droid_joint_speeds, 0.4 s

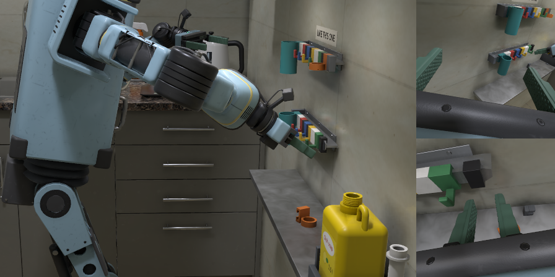R joints 77 73 -92 124 11 -57 -93, 493 -361 177, 81 -10 -58, -11 -99 1, 26. L joints 21 39 13 121 -82 58 -40, 456 264 369, 59 -80 -7, -80 -59 -9, 110. Torso joints 503. Base. Camera -166 -1626 572, 30 92 -25, 95 -30 2

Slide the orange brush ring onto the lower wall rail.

[-0.46, 0.11, -0.12, -0.32, -0.78, 0.84, 0.31, 0.79, 0.00, 0.00, 0.00, 0.00, 0.00, 0.00, 0.00, 0.00, 0.000, 0.000, 0.000, 0.000]
